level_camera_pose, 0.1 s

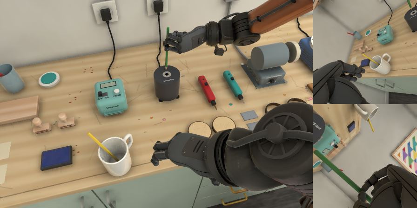R 10 412 553, -79 15 59, -60 -1 -80, 0, tips 15 31 89, 16 46 91, 5 36 55, -8 30 52. L 40 377 155, 0 100 0, 85 0 -53, 81, tips 13 10 103, 18 -89 104, 3 -89 105, -11 -90 102. Camera 647, -3 79 61, 100 4 0
R503603388421515559440499420000t500500500i500500500m500500500r500500500 L510594289500600500585500447081t500500500i500500500m500500500r500500500

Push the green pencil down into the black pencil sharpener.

R502604388421517559440499420000t500501500i500498499m500500501
